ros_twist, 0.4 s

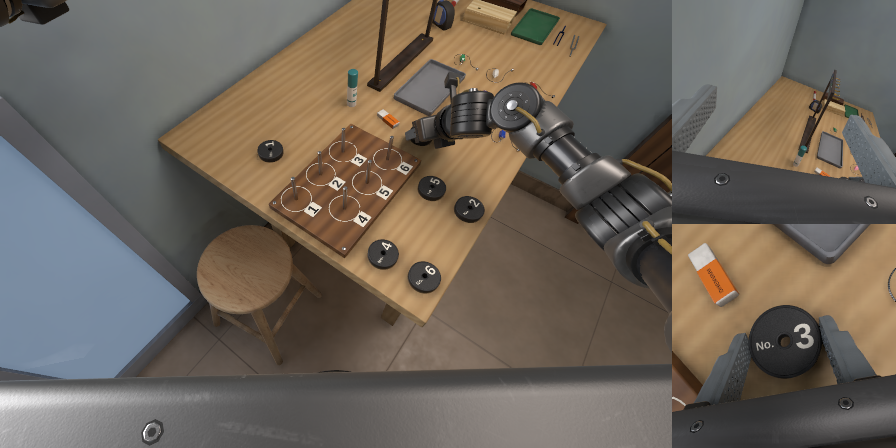R 725 -226 18, 61 16 -78, 26 -97 0, 60. L 574 249 458, 92 -39 -7, -38 -92 6, 110. Camera 118 -1 607, 51 -1 -86, -2 -100 0

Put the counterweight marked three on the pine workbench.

right_twist: {linear: {x: 0.002, y: 0.000, z: 0.000}, angular: {x: 0.00, y: 0.00, z: 0.00}}
right_gripper: {position: 0.078}
left_twist: {linear: {x: 0.000, y: 0.000, z: 0.000}, angular: {x: 0.00, y: 0.00, z: 0.00}}
left_gripper: {position: 0.110}
